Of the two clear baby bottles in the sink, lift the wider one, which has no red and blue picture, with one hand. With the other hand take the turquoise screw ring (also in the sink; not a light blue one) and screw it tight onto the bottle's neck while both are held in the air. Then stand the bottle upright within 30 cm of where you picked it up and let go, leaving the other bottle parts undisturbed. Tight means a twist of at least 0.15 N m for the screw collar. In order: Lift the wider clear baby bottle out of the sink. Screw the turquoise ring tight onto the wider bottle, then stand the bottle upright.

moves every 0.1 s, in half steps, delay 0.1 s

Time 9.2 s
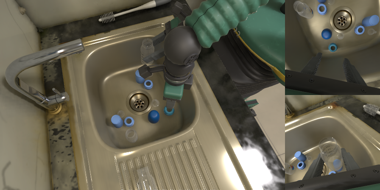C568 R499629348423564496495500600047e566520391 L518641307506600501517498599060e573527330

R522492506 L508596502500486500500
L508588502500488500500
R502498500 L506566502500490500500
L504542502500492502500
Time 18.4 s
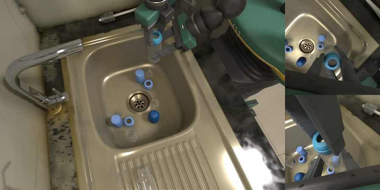C568 R502628349424564495493500600047e568518392 L504612349504600509562491578044e577523336

L502504500478476494500
L502502500486488496500
R502498500 Le492508500
hold
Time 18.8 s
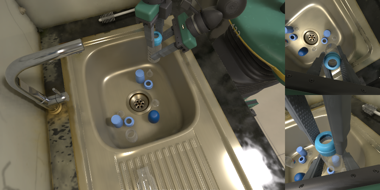C568 R502628348424564495493500600047e568518392 L504613349507600499553498585044e575526338

hold
hold
L502504500
L502510500
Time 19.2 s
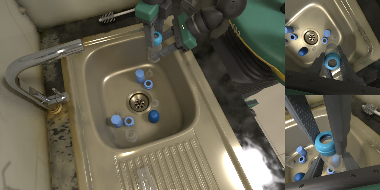C568 R502628348424564495493500600047e568518392 L504614349507600499553497585044e575526338

L502510500
L502504502500504500500
R502496500500498500500 L502502502500526500500
R502494500500494500500 L502502502500556502500
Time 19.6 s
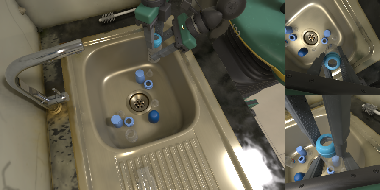C568 R502628348424565495493500600047e568518392 L504615349507600498559497581044e574526338

R502494498500490502500 L504500502500584502500
R502494498500488502500 L504500502500602500500
R504494498500488500500 L504502502500610500500
R502494498500490500500 L502502502500610500500
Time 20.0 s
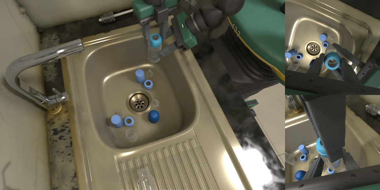C568 R502628348424564489485500599047e568517394 L504615349504600494596498527044e575525336

R502496498500490500500 L504502500500610500500
R502494498500488500500 L504502502500612500500
R504494500500488500500 L504502502500612500500
R502494500500488500500 L502502502500612500500
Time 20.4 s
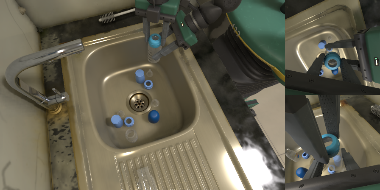C568 R502628348425564483478500597047e568516396 L504615349499600493587498450044e577523333

R502496498500490498500 L502502500502612500500
R502496498500490498500 L502502500502612500500e502496466
R502494498500490500500 L504502502502612500500
R504494500498488500500 L504500502500612500500
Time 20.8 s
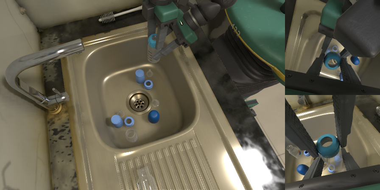C568 R502628348427564478470499595047e568516397 L504615348494600496525498403044e578522327

R502494500498488500500 L504500502500612500500
R502496500500490500500 L502502502502612500500
R502496498500490500500 L502502500502612500500
R502496498500490500500 L502502500500610500500
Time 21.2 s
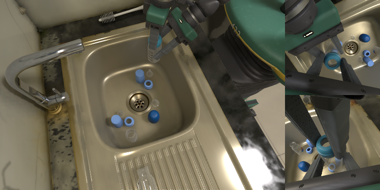C568 R502628348429565472462499593047e568515400 L504616348493600502449498414044e578522321

R504496500498490500500 L502500500500610500500
R504496500498490500500 L502500502500612500500e480522462
R502496500500488500500 L502500502500612500500
R502496500500488502500 L502500500500612500500
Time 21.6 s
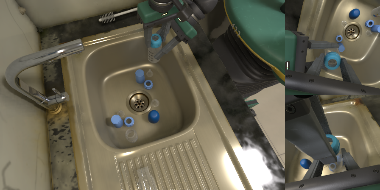C568 R502628347432565466455500590047e567515402 L504616348496600506403498476044e575525314

R502496500500488502500 L502500502500612500500
R502496500500490500500 L502500502500612502500
R502494500500490500500 L502500502500610502500
R502496500500488500500 L502500502500610502500
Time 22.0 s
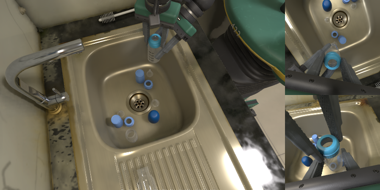C568 R502628347434565461449500586047e566514404 L504616348502600507415497553044e571531309

R502496500500488500500 L502500502500612502500
R504496500500490500500 L502500502500610500500e476536488
R502496500498492500500 L502500502500596500500
R502496498498492500500 L502500500500578502500
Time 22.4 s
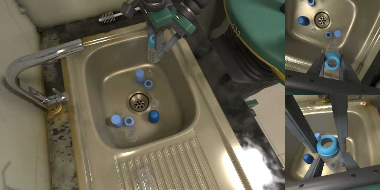C568 R502628347437565456443500582047e566514407 L504616349506600504474497597044e567537307

R502496498500492500500 L502500500500560502500
R504494500500494500500 L502500500500546500500
L502500502500528500500
R502496498
